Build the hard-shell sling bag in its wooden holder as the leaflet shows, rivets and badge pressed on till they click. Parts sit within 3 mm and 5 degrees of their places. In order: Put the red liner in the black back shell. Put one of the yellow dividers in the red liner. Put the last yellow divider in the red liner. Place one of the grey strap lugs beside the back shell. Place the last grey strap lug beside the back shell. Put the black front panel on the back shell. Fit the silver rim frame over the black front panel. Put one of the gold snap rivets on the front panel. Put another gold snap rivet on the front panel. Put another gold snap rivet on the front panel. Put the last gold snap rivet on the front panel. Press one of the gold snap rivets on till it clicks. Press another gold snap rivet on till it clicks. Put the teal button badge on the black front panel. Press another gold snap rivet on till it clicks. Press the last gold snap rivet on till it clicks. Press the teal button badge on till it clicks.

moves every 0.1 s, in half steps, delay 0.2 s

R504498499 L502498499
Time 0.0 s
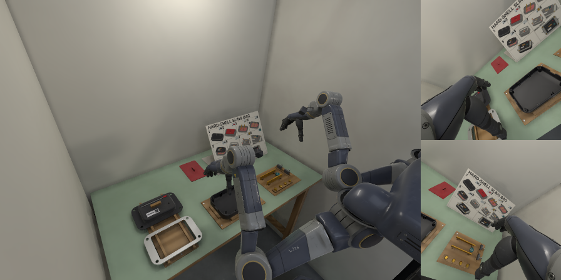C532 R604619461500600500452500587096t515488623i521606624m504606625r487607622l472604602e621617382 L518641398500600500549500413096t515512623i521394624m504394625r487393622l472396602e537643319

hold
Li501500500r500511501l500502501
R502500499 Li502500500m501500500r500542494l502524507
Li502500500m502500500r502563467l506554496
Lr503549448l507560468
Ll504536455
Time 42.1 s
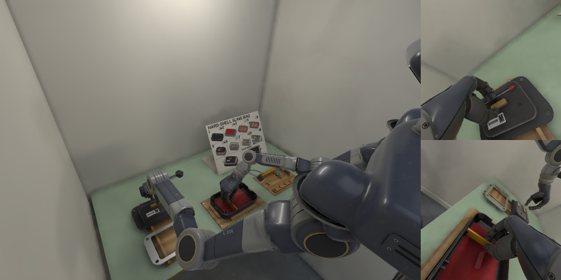C532 R531693422495600497418494443000t515539624i524553625m506553625r490543556l478541551e623634411 L446680410500600500561500421020t515470624i524436625m506435626r490460566l479461560e501625320

hold
Rt500508497i499496498m500496498
Rt501500500i500499500m500499500
Rt500499500i500502500m500502500
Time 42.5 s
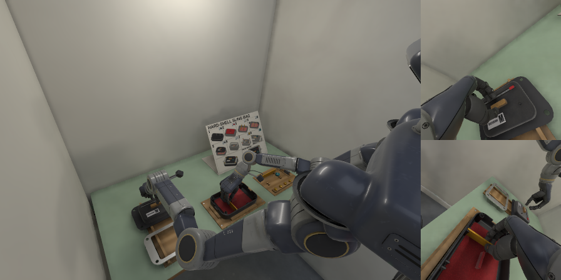C532 R531693422495600497418494443000t515539624i524553625m506553625r490543556l478541551e623634411 L446680410500600500561500421020t515470624i524436625m506435626r490460566l479461560e501625320

Rt500498500i500503500m500503500
Rt500497500i500504500m500504500
Rt500495500i500505500m500505500r500499502l500499501
Rt500497500m500504500r500497503l500498505
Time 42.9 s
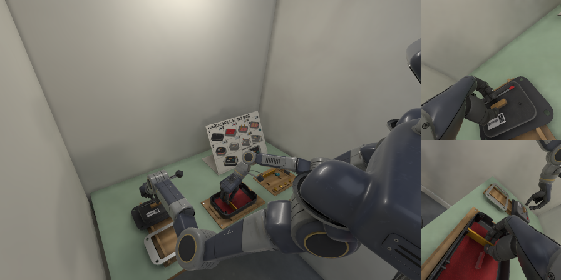C532 R531693422495600497418494443006t515536624i524557625m506556625r490543556l478541551e623634411 L446680410500600500561500421020t515470624i524436625m506435626r490460566l479461560e501625321

Rr500498506
Rt500499500i500501500r500499504
Rl501500502
R502492499r500500502
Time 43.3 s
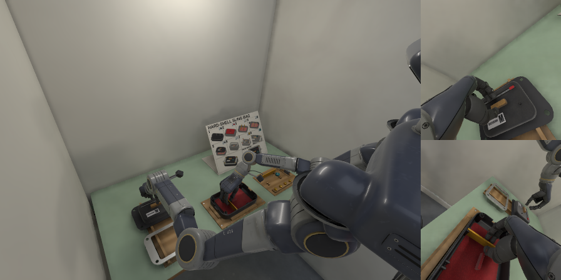C532 R531693422495600497418494443012t515534624i524560625m506560625r490540560l478539555e623634411 L446680410500600500561500421020t515470624i524436625m506435626r490460566l479461560e501625320

R502480499l500500502
R504468501r500500502l500500502
R504460501r500500502
R516458510498510500500r500500502l501500502
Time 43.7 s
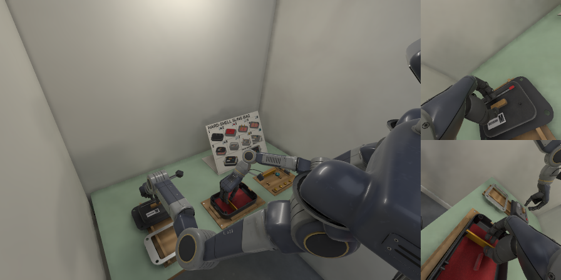C532 R531691421495600497418494443013t515533624i524560625m506560625r490540563l478539557e624634412 L446680410500600500561500421020t515470624i524436625m506435626r490460566l479461560e501625320

R538460530498526500500r500500502e544510504
R563472554499542498500e567522493
R585486574499558498500e578532473
R595496584499568498500
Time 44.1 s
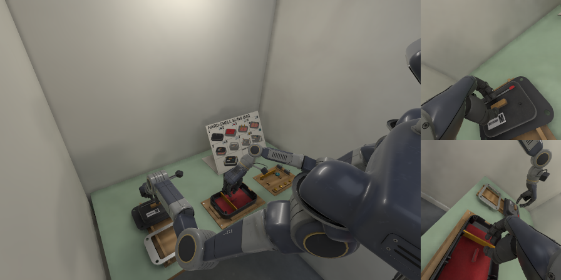C532 R536682426494600497411494454013t515533624i524560625m506560625r490540565l479539559e629635413 L446680410500600500561500421020t515470624i524436625m506435626r490460566l479461560e501625321

R597498587501570496500
R597500587501570496500
R597500587499570496500
R598500587499570496500
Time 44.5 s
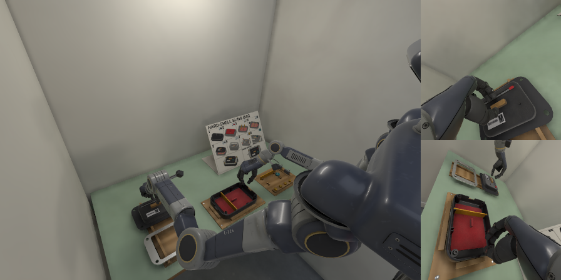C532 R557681445495600499400495503013t515533624i524560625m506560625r490540566l479539560e645643404 L446680410500600500561500421020t515470624i524436625m506435626r490460566l479461560e501625320

R598500587501570496500
R597500587501570494500
R595502586499570494500e508500500
R581520573499560496500e507498504
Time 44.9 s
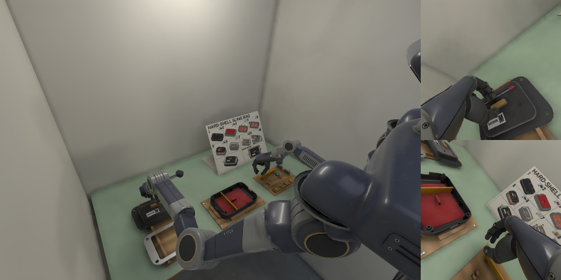C532 R578681464497600500416497554013t515533624i524560625m506560625r490540566l479539560e651647394 L446680410500600500561500421020t515470624i524436625m506435626r490460566l479461560e501625321

R556548550500540498500
R531564526500520498500
R512560509
R502542500502502499500
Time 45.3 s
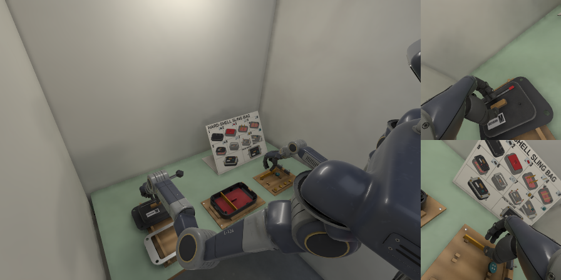C532 R594690478499600500443500582013t515533624i524560625m506560625r490540566l479539560e652647392 L446680410500600500561500421020t515470624i524436625m506435626r490460566l479461560e501625321

R499522498
R500510498
hold
hold
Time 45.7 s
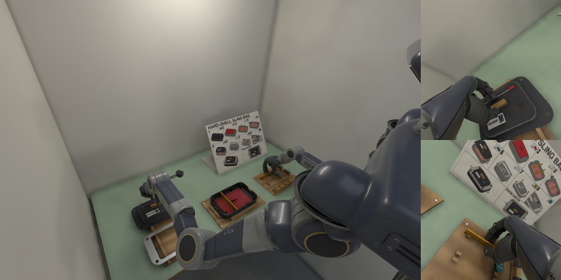C532 R594696478500600500444500583013t515533624i524560625m506560625r490540566l479539560e651648391 L446680410500600500561500421020t515470624i524436625m506435626r490460566l479461560e501625321

hold
hold
hold
R500498498
hold
hold
R500500498
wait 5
Rt500505500i500496500m501495500
hold
Rt500505500i500495500m500495500
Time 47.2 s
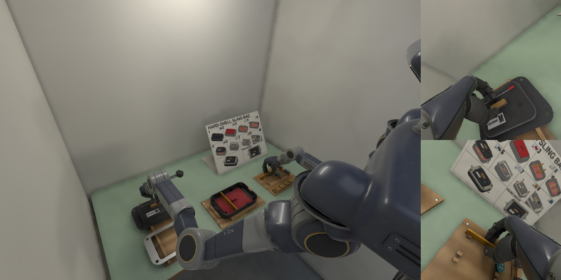C532 R594696478500600501444500583013t515533624i524560625m506560625r490540566l479539560e651648391 L446680410500600500561500421020t515470624i524436625m506435626r490460566l479461560e501625321

Rt500504500i500495500m500494500
Rt500504500i500495500
Rt500501500i500498500m500499499
Rt501508497i499498498m499497497r500500499l500500499
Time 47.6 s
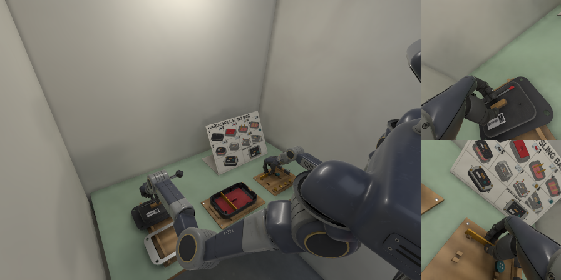C532 R594696478500600501444500583002t515538625i524555626m507555626r490540566l479539560e651648391 L446680410500600500561500421020t515470624i524436625m506435626r490460566l479461560e501625321

Rt502515494i498495497m499494496r500500497l500500497
Rt502518493i498493497m499491496
Rt502516494r500500497l501500497
R502490499i498492497r500500497
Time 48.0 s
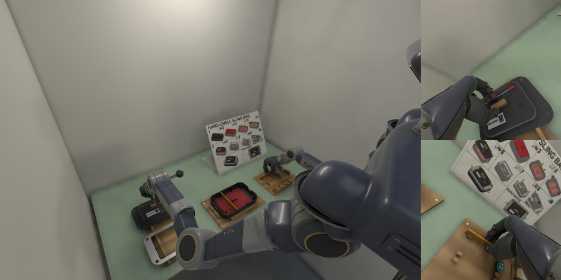C532 R594696478500600501444500583000t515540624i524554625m506554625r490540564l479539558e651648391 L446680410500600500561500421020t515470624i524436625m506435626r490460566l479461560e501625321

R502478499l501501498
R500458498r500500497l500500498
R500434498
R489428487500488500500r500501497l500500498
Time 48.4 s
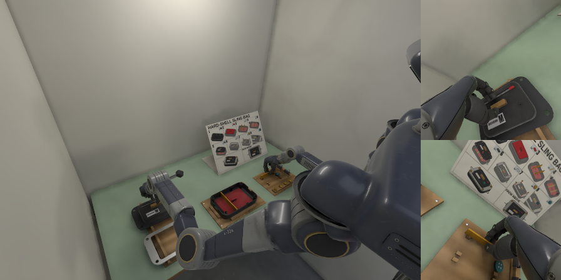C532 R594694478500600501444499583000t515540624i523554625m506554626r490540561l479540555e651648391 L446680410500600500561500421020t515470624i524436625m506435626r490460566l479461560e501625321

R471440466499470498500
R451464447499452496500
R434484433501436494500t501516494r499501499l500501499
R425496425501428494500e500490527
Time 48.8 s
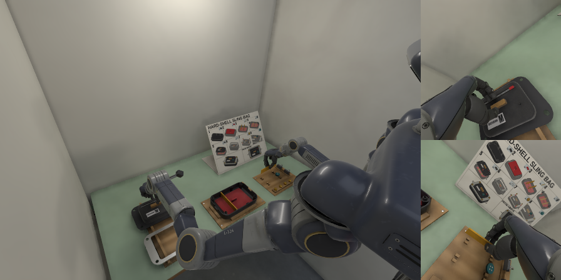C532 R589680473501600501432500573000t515540624i523554625m506553625r491541557l479540553e651647394 L446680410500600500561500421020t515470624i524436625m506435626r490460566l479461560e501625321

R426498423501428496500e496486534
R428500423501430496500r500501499l500501499e488482540
R426500423501428496500 L502496499
R426500423501428494500
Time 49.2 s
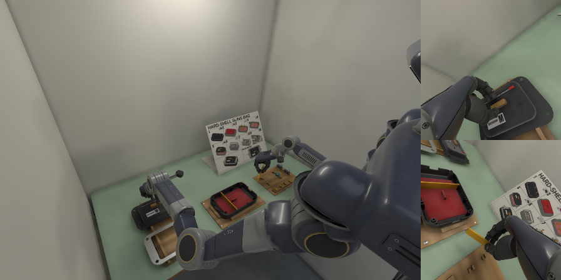C532 R575679460504600503406503535000t515540624i523554625m506553625r490542557l479541552e651645398 L446680410500600500561500421020t515470624i524436625m506435626r490460566l479461560e501625321

R426498423501428494500
R427500425499430496500
R429502426499430496500
R444510441500444498500
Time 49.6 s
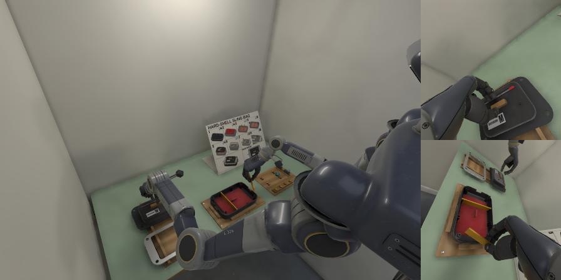C532 R556679441506600508404508474000t515540624i523554625m506553625r490542556l478542551e642638411 L446680410500600500561500421020t515470624i524436625m506435626r490460566l479461560e501625320

R469522466500470500500
R491526486500490500500
R501518496
R502510500
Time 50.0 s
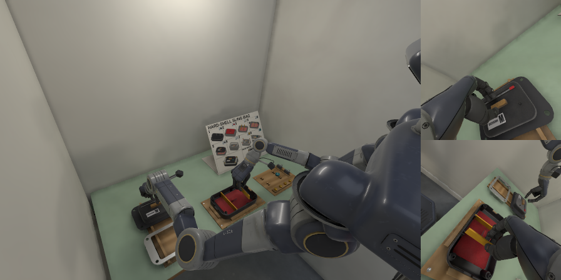C532 R546682431506599510418510444000t515540624i523554625m506553625r490542556l478542551e633634415 L446680410500600500561500421020t515470624i524436625m506435626r490460566l479461560e501625320

hold
R502500499
hold
hold
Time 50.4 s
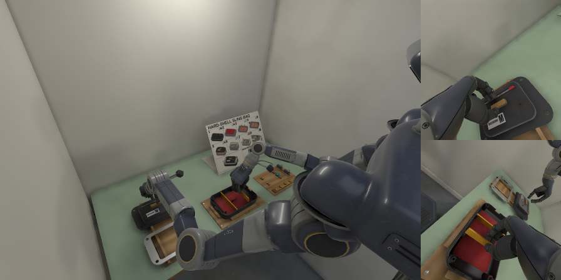C532 R545685431506599510418510443000t515540624i523554625m506553625r490542556l478542551e633635414 L446680410500600500561500421020t515470624i524436625m506435626r490460566l479461560e501625320

hold
hold
R504498501
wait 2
R502498499
hold
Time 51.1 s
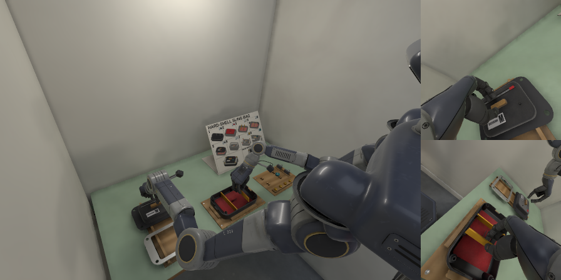C532 R546684431506599510418510444000t515540624i523554625m506553625r490542556l478542551e633635414 L446680410500600500561500421020t515470624i524436625m506435626r490460566l479461560e501625320

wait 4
R502506500500496502500
R502510500500494502500
R503508497
R503504495498498500500
R503504497497498497500
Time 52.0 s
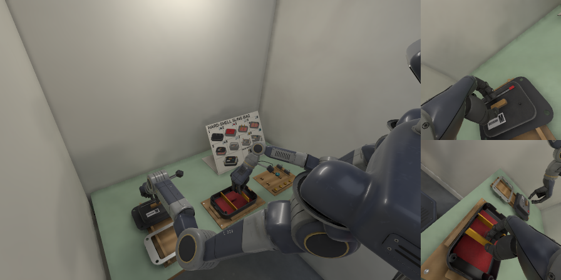C532 R546686431505599509419509442000t515540624i523554625m506553625r490542556l478542551e633635414 L446680410500600500561500421020t515470624i524436625m506435626r490460566l479461560e501625320

R502504500495500497500
R501504502495502497500t500516494i499493498
R501504502
R502502500498500500500
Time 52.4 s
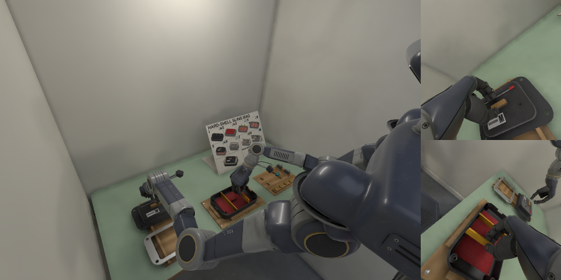C532 R546687431506600507420509441000t515540624i523554625m506553625r490542556l478542551e632634414 L446680410500600500561500421020t515470624i524436625m506435626r490460566l479461560e501625320

R502502500
hold
hold
R502500499 L502498500
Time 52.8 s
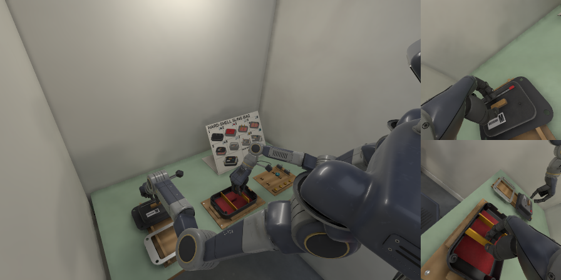C532 R546687431507600505420509441000t515540624i524554626m506553625r490542556l478542551e630633415 L446680410500600500561500421020t515470624i524436625m506435626r490460566l479461560e501625320

R500500498
R499500498
R497500497
R497502495500502500500
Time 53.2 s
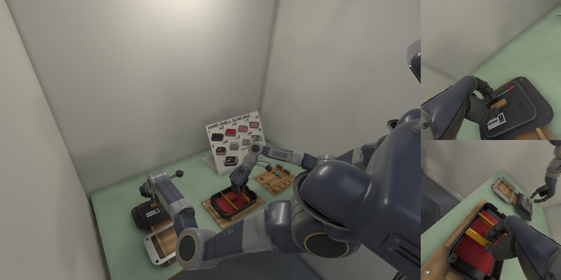C532 R545687431507600505420509441000t515540624i524554626m506553626r490542556l478542551e630633415 L446680410500600500561500421020t515470624i524436625m506435626r490460566l479461560e501625321

hold
R501500496500496502500
R502500499499492506500
R506502501494494509500
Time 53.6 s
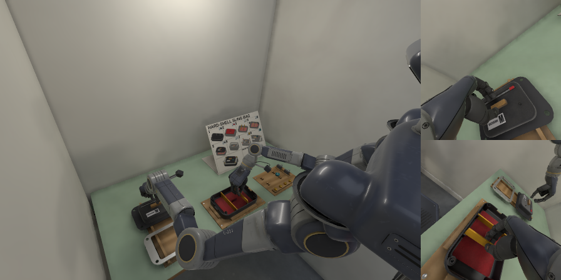C532 R544688430508600505419509442000t515540624i524554626m506553626r490542556l478542551e630633415 L446680410500600500561500421020t515470624i524436625m506435626r490460566l479461560e501625321

R507504504491500512500
R509510504489504514500
R511514505490506514500
R510516502494504509500
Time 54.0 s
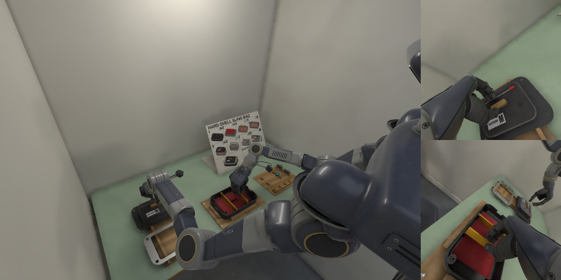C532 R545688431501600501421502439000t515540624i524554626m506553626r490542556l478542551e631634414 L446680410500600500561500421020t515470624i524436625m506435626r490460566l479461560e501625321

R506514501
R502512500
R500508498
R502504499
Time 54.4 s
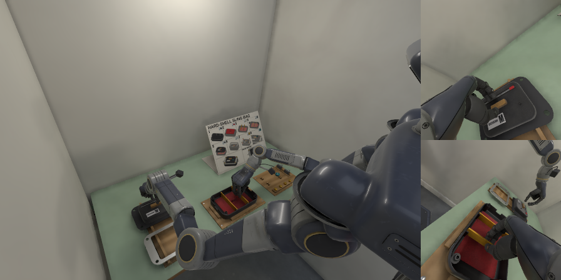C532 R546692431495600496420493441000t515540624i524554626m506553626r490542556l478542551e632636412 L446680410500600500561500421020t515470624i524436625m506435626r490460566l479461560e501625321

R502502499
hold
R502500499
hold
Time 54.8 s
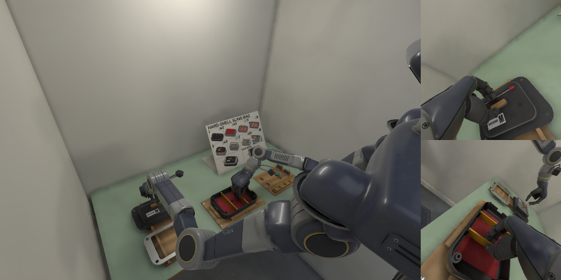C532 R546693431495600496420493441000t515540624i524554626m506553626r490542556l478542551e632636412 L446680410500600500561500421020t515470624i524436625m506435626r490460566l479461560e501625321

hold
Rt500508498i499496499m500496498
Rt501500500i500499500m500499500
Rt500499500i500502500m500502500
Rt500498500i500503500m500503500
Rt500497500i500504500m500504500
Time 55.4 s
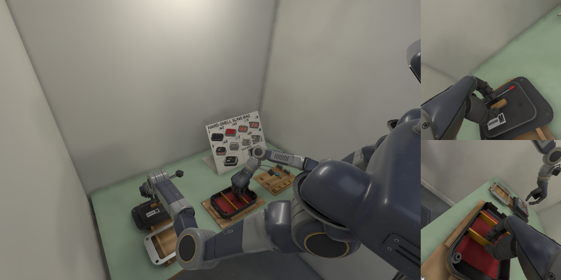C532 R546693431495600496420493441001t515538625i524554626m506554626r490542556l478542551e632636412 L446680410500600500561500421020t515470624i524436625m506435626r490460566l479461560e501625321

Rt500493500i500507500m500507500r500499502l500499501
Rt500495500r500497503l501497503
Rr500499506l501498505
Rm500503500r500499504
